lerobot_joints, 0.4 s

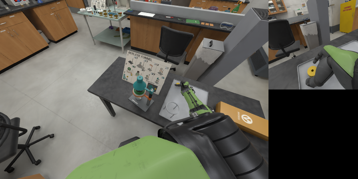R joints 8 42 43 -13 113, 483 -645 34, 71 3 -70, 4 -100 -1, 35, tips 15 13 124, 15 81 125, 6 43 74, -10 40 66. Torso joints 767. Base. Camera 117 -26 751, 53 -20 -83, -35 -94 0
{"j1.pos": 7.9, "j2.pos": 41.9, "j3.pos": 43.5, "j4.pos": -12.9, "j5.pos": 113.1, "grip.pos": 36, "thumb_x.pos": 14.8, "thumb_y.pos": 12.6, "thumb_z.pos": 124.5, "index_x.pos": 14.9, "index_y.pos": 81.2, "index_z.pos": 125.1, "middle_x.pos": 6.2, "middle_y.pos": 43.4, "middle_z.pos": 74.4, "ring_x.pos": -9.7, "ring_y.pos": 40.2, "ring_z.pos": 65.9, "t1.pos": 767.0, "forward.pos": 0.0, "left.pos": 0.0, "turn_left.pos": 0.0}

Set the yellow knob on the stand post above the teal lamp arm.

{"j1.pos": 10.3, "j2.pos": 40.9, "j3.pos": 38.6, "j4.pos": -9.6, "j5.pos": 111.0, "grip.pos": 36, "thumb_x.pos": 14.7, "thumb_y.pos": 12.5, "thumb_z.pos": 124.5, "index_x.pos": 14.9, "index_y.pos": 81.4, "index_z.pos": 125.1, "middle_x.pos": 6.2, "middle_y.pos": 43.4, "middle_z.pos": 74.2, "ring_x.pos": -9.8, "ring_y.pos": 40.3, "ring_z.pos": 65.3, "t1.pos": 767.0, "forward.pos": 0.0, "left.pos": 0.0, "turn_left.pos": 0.0}
